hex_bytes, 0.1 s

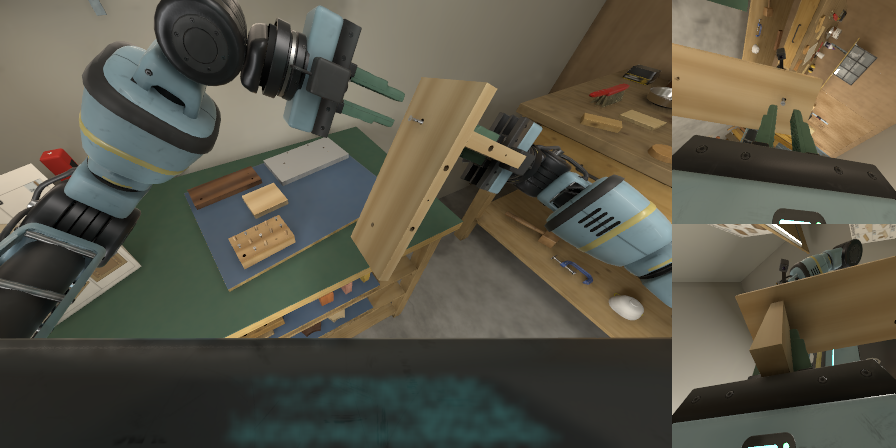R 175 195 327, -89 -43 -17, -35 86 -38, 18. L 66 150 321, 89 41 18, 33 -87 37, 20. Base. Head 0 50. Camera 583, 0 77 64, 100 0 0

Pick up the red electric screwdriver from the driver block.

800800800800800800FFF800800800800800800D0E7B88D07AD800800
